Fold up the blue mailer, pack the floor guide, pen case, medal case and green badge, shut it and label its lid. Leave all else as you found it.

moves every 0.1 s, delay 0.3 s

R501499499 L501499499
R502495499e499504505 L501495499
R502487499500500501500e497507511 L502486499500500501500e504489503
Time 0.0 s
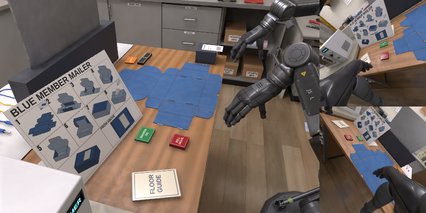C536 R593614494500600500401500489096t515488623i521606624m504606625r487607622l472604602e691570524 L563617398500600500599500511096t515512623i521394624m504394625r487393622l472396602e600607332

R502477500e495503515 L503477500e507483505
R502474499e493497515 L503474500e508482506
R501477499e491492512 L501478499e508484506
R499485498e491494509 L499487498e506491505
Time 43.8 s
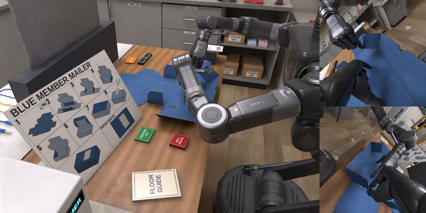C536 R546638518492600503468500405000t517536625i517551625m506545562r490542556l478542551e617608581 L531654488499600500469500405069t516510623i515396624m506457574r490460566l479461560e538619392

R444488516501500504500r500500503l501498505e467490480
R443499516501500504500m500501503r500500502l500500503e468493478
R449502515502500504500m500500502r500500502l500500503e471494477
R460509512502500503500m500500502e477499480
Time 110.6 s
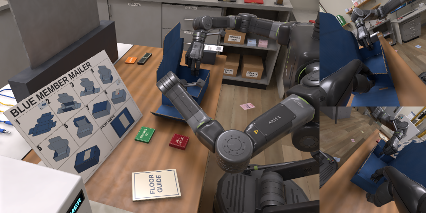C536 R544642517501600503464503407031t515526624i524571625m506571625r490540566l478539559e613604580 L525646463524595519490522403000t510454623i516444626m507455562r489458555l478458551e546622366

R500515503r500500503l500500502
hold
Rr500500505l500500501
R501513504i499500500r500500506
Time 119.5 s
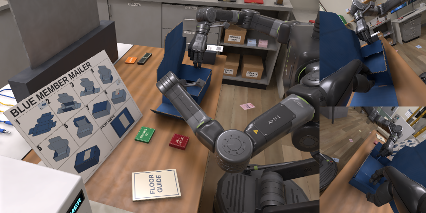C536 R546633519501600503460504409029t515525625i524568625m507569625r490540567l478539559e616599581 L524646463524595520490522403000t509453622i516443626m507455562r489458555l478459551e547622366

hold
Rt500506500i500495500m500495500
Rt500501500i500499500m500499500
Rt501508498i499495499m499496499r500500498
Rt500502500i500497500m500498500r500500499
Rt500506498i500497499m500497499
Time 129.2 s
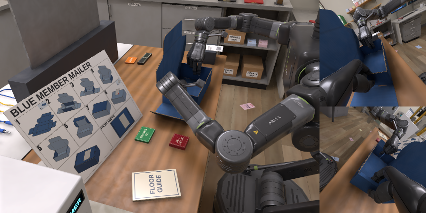C536 R545642517501600504460504408005t515535624i523556624m507555625r490544556l478542551e615603580 L524646462525595520490523403000t509453622i516443626m507455562r489458555l478459551e547621366

R500505502t502514495i498492497m499490494
R500510502t502516494i498491497m498489494
R500514502500500499500t502518494i498490497m498488494
R500514502501500499500
R500515502502500499500
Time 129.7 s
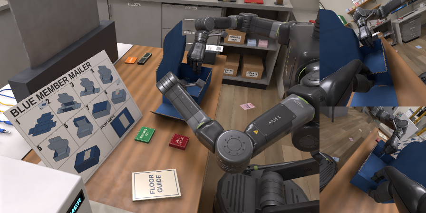C536 R545643517501600504460504409005t515536624i523556624m507555625r490544556l478542551e615604580 L524646462525595520490523403000t509453622i516443626m507455562r489458555l478459551e547621366

R500520503503500498500
R500524503503500497500t502521492i499493497m500493497e498504499
R501527504503500497500
R501526505
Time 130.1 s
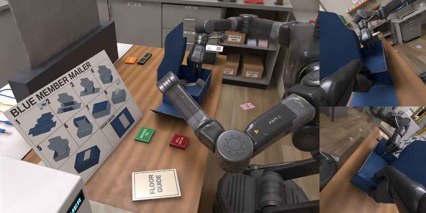C536 R545646517501600504460504409004t515535624i523554625m505554624r490543555l478542551e615605580 L524646463524595520490522403000t509453622i516443626m507455562r490458555l478459551e547621366

hold
R502525505
hold
hold
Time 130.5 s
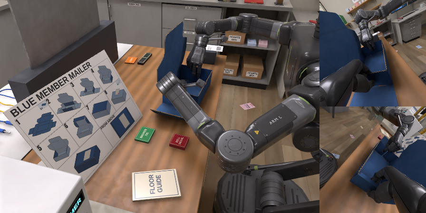C536 R545647517500600508460508409004t516534625i523553624m505553623r490543553l478542551e614604580 L524646462525595520490523403000t509453622i516443626m507455562r490458555l478459551e546622367

R502525506500501495500t501519494i499496499m500496499
Rt501516495i499498499m500497499
R502526506t500514495m500498499
R503526506499501495500t500513496i500499499m500498499
R503527506t500512496i500499500m500499500
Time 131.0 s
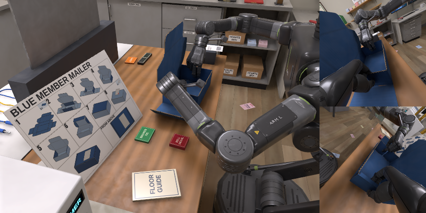C536 R545647517500600509460509409004t516534625i523553624m505553623r490543552l478542551e613604580 L524646462525595520490523403000t509453622i516443626m507455562r490458555l478459551e546622367

Rt500512497
hold
Rt500512497i500499500
Rt500511497m500499500
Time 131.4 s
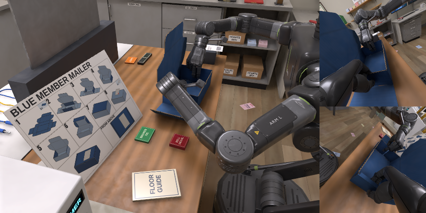C536 R545647517500599511460510409005t516533625i523553624m506553623r490542551l478542551e613604579 L524646462525595520490523403000t509453622i516443626m507455562r490458555l478459551e546622367

Ri500500499
Rr500501506
Rt500506499i499500500m500499500r500500503
Rt500501500i500500501m500500499r500500501
R503521506t500499500i500501501m500501500r500500501
R503515506496501496500t500500499i501502500m500503500r500500501
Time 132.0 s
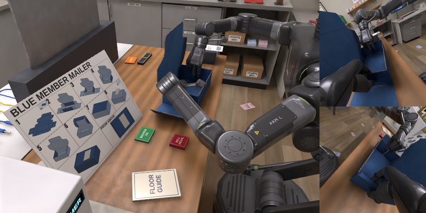C536 R544648517500599512461511409007t516532625i523554624m506553624r490542550l478542551e613604579 L524646462525595520490523403000t509453622i516443626m507455562r490458555l478459551e546622367

R503507506495502497500t500500499i500503500m500503500r500500503
R503499506495502498500t500500499i500504500m500504500
R503493506494501499500t500499499i500506500m500506500r500500507l500499501
R502488505493501500500t500499500m500505501
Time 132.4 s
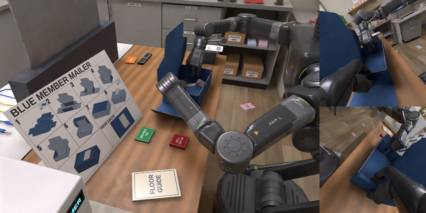C536 R544648516501599512461511409011t516528625i523555625m506554624r490542547l478542551e612604579 L524646462525595520490523403000t509453622i516443626m507455562r490458555l478459551e546622366

R500487503494501501500t500500501r499499505l500500501
R499489500t500501500l501500501
R499494499r500499502l501500501
Rl501500501
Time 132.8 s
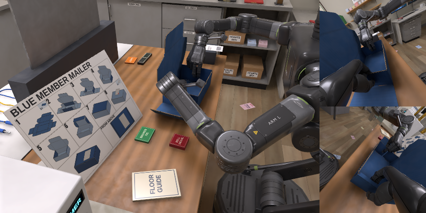C536 R546645517502600506460507408018t516527624i523561624m506560624r491542554l477541552e614604580 L524646463525595519490522403000t509453622i516443626m507455562r489458555l478459551e546622366

Ri500499500l500500501
R499500501l500499501
hold
hold
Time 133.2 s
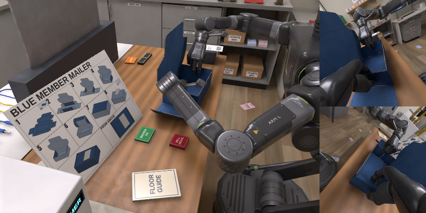C536 R545642517501600503460504408019t516528625i523562625m506562625r490541556l478541553e615604581 L524646463525595519490522403000t509453622i516443626m507455562r489458555l478459551e547622366

Ri500498500
R500501501498500501500t499506500i500501500m501500500r500500509l501499506
R502502502493501502500t500509498i499498499m500497499l501499505
R502502502490501504500t501518494i499492497m500492496r500501504l501500502
R502502503488500505500t503523491i498488496m499488495r500500497l501501497
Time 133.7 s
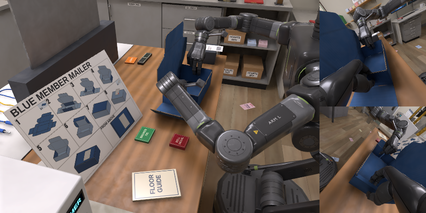C536 R545642517501600503460503408019t516529624i524562625m506562625r490540557l478540554e615604581 L524646463525595519490522403000t509453622i516443626m507455562r489458555l478459551e547622366

R501501501491500504500m500488495r500500497l501501497
R499501500495500502500t503518492i499492497r500500497l501501498
Rt503517493i499490497m500490496r500500497l500500498
Rt502516494l500500498
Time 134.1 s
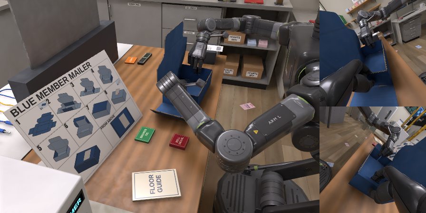C536 R546643518495599490459489409004t515539622i523558624m506558623r491540562l479540556e621607583 L524646463525595519490522403000t509453622i516443626m507455562r490458555l478459551e547622366

Rt501514495i499492498m499491497r499501497l500500498
Rt502516494i499492497m499491496l500501498
R499500499t503522490i498489496m499489494l500501498
Rt503523489i498489495r500501498l500501498
Rt503525489i498487495m499486494
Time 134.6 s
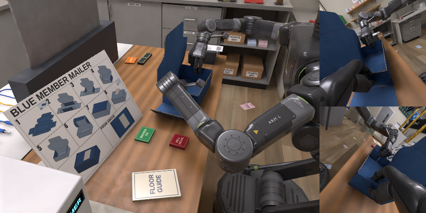C536 R546643518494599487460486410004t515538622i523557624m506557624r490541558l479541553e622608583 L524646463525595519490522403000t509453622i516443626m507455562r489458555l478459551e547622366

Ri498487495r500501499
Rm499486493r500501500
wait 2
R499505499e500499500
R499510499
R500515499501500499500
R500520499503500498500
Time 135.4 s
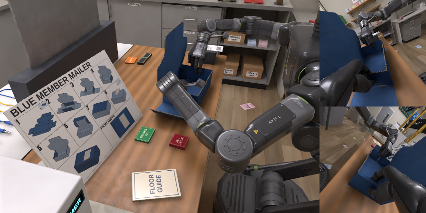C536 R546643518494599488460486410003t516539623i524557624m507557625r490543556l478542551e622608583 L524646463524595519490522403000t509453622i516443626m507455562r489458555l478459551e547622366

R500524500504499497500t503526488m498487494
R500527501505499496500
R500529501505500496500
R500531501505500495500
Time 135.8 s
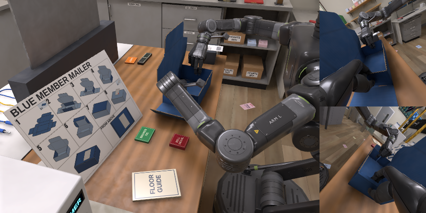C536 R546644518493599488459487410003t515539623i524556624m507556624r490543556l478542551e623608583 L524646463524595519490522403000t509453622i516443626m507455562r490458555l478459551e547622366

R497501501500500500500 L497501501500500500500
R497501501
hold
hold
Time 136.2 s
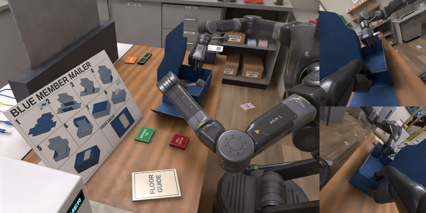C536 R546645518493600494460492409003t516538623i524556624m507556624r490543554l478542551e621607583 L524646462524595520490522403000t509453622i516443626m507455562r490458556l478459551e546622367

hold
R501505500501500499500
R503519501503500496500t502521491i498491496m499490495
R505533502505500494500t502516494i498493497m499492496
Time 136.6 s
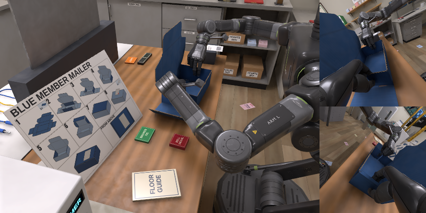C536 R545645518493599492460490409003t516538623i524557624m507557624r490543556l478542551e621608583 L523646463524595520490523403000t509453622i516444626m507455562r490458556l478459551e546622366

R505536503505500493500t501513495i499495498m499494497
R506535503504500493500t501511496i499496499m499495498
R498501502500500500500t501511497m499496499 L498501502500500500500
hold
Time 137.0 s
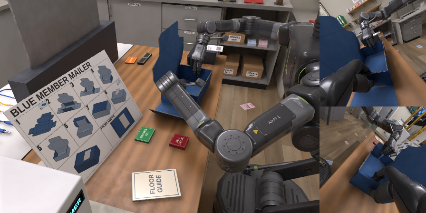C536 R545645518494600495460493409004t515538623i523557624m507556624r490543555l478542551e620608582 L524645463524595520490523403000t509453622i516443626m507455562r490458556l478459551e546621366

hold
hold
hold
hold
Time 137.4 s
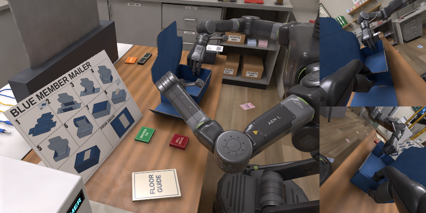C536 R544646518493600497460495408005t516537623i523557625m506557625r490543556l478542551e620608582 L523646463523595521491523403000t509453622i516444626m507455562r490458556l478459551e546622366

Rt501509497i499496499
Rt500506498i500498499m500497498
Rt500501500i500499500m500499500
Rt500499500i500501500m500501500
Rt500499500i500502500m500502500
Rt500498500i500502500m500502500
Rt500498500i500503500m500503500
Rt500492500i500508500m500508500r500498503l500499502
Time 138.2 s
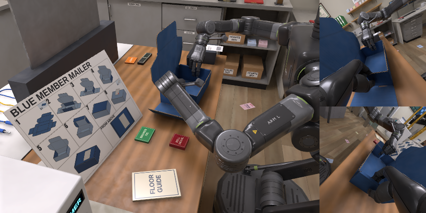C536 R544646518494600497460494409007t515536624i523558625m506558625r490543556l478542551e620608582 L523645463523595520491523403000t509454623i517444626m507455562r490458556l478459551e546621366

Rt500487500i500513500m500513500r500499505l501498503
Rt500483500i500517500m500517500r500497507l501498506
Rt500486500i500513500m500514500r500499510l500500504 Lt506487495i503518493r500499500
Rl500500503
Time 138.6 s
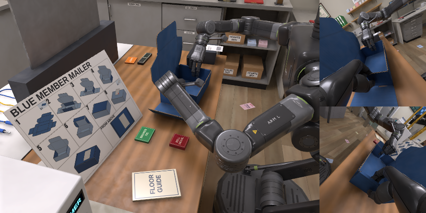C536 R544646518493600496460494409015t515532624i523562625m506562625r490543556l478542551e620608582 L523645463523595520491523403000t509454623i517444626m507455562r490458556l478459551e546621366

Ri500503500r500499509l500500502
Rr499500508 L502501499
Rr499501508
R501503499r499502508l500500501
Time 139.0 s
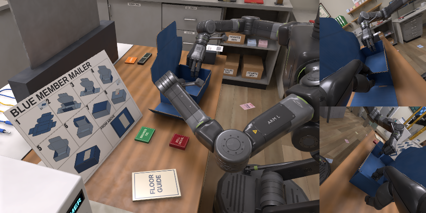C536 R544645518493600496460494409049t515515624i523579625m506580625r490540563l478540557e620608582 L523645463523595520491523403000t510453622i519444626m506455562r490457556l478459551e546621367

R501500499r500503507
R500495499501500496500
R500486498503500493500r500502505l501499501
R500477498504500492500r500502504
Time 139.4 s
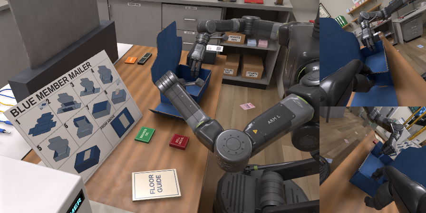C536 R544645519492600496459493409052t515514624i523580625m506580625r490539567l478540558e620608582 L523645463523595520491523403000t510453622i519444626m506455562r490457556l478459551e546621366

R500468498r500499498e488481496
R501470500r500498496
R501481500r500499493
hold
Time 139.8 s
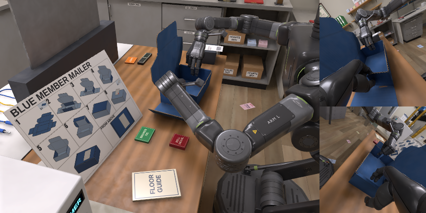C536 R544640518500600499459499409052t515514624i523580625m506580625r490541573l479539560e616605581 L523645463523595520491523403000t510453623i519444626m506455562r490457556l478459551e546621366

Rr500500498 Lt506487495
Rr500500499
hold
hold
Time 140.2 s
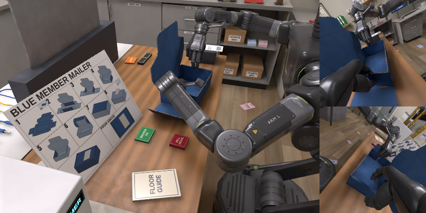C536 R544633518501600500459500409052t515514624i523580625m506580625r490540567l479539560e615601581 L523646463523595520491523403000t510453622i519444626m506455562r490457556l478459551e547621366

R502499499
hold
R502498500
hold
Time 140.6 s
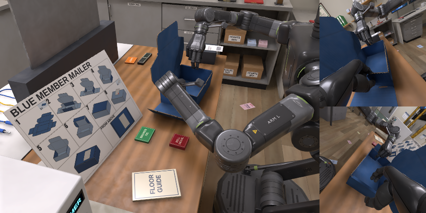C536 R544632518501600500459500409052t515514624i523580625m506580625r490540566l479539560e615601581 L523646463523595520491523403000t510453622i519444626m506455562r490457556l478459551e547621366

hold
hold
R499493488501504500500 L501500499t504492497i499511496
R496487476502508500500 Lt501499500i500502500
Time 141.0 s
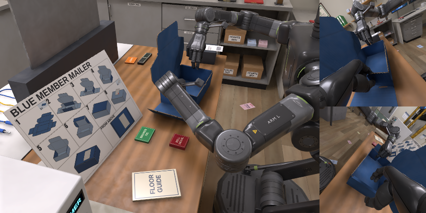C536 R545632518501600500459500409052t515514624i523580625m506580625r490540566l479539560e615601581 L523646463523595520491523403000t510453622i519444626m506455562r490457556l478459551e547621366

R488488461501511501500 L501499499t500501500i500499500
R482498454498512501500 L501497499t501501500i501499500
R482512458497510502500 L501494499t501502500i501499499
R487524469498507502500e484508488 L501489500t501503500i501498499
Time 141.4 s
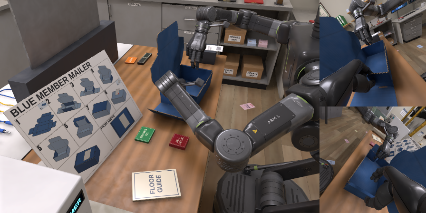C536 R543629513501600501453502412052t515514624i523580625m506580625r490540566l479539560e613599580 L523645463524595520491523403000t510454623i519443627m506455562r490457556l478459551e547621366

R494529484499504501500 L501486500t502511500i499493499m500501503r500501502l500501501
R499527494 L501484501t503515501i497490500m500502507r500503504l501503503
R501523500 L501477500t503513501i497494500m500502507r500502506l500502505
R501518501 L500466499i497499500m500501507r500501504
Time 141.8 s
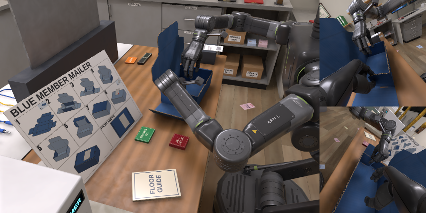C536 R536635497499600499442499418052t515514624i523580625m506580625r490540566l479539560e603600574 L523643463524595520491523403000t511457623i520441626m506455562r490457556l478459551e546620366

R501510501 L499453497t502503501m500500505l500500502
L497448493500502501500m500500502r500500502l501500502
L488458479500506505500i499500500m500499502r500500502
L478478465501511508500r500500502e499485495
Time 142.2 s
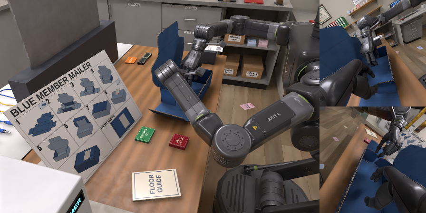C536 R536644497499600498442498419052t515514624i523580625m506580625r490540566l479539560e603604573 L523633463524595520491523403010t514471624i516434626m507457571r490459562l478461556e545617367

L473494458501513509500r500500502l500500502
L474501460501512509500r500500502
L479504467501510508500r500500502
L484503474501508507500
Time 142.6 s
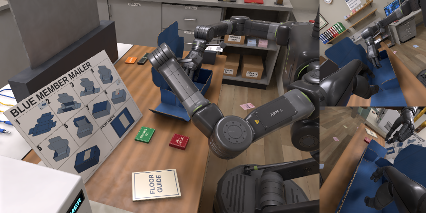C536 R536644497499600498442498419052t515514624i523580625m506580625r490540566l479539560e603605573 L516619453518596519479523405012t515472625i515434626m507456574r490459564l479461558e543610367

L489502481500507505500
L492501485500505504500
L496500492
hold
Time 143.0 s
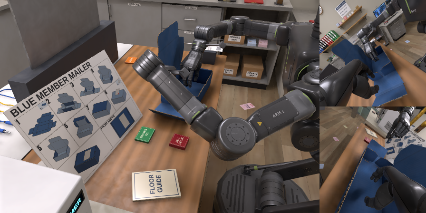C536 R536644497499600498442498419052t515514624i523580625m506580625r490540566l479539560e603605573 L507620440511598519464522409012t515472625i515434626m507456574r490460566l478461559e544609365

hold
L501499501
hold
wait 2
Lt500504501i500494501m499500505
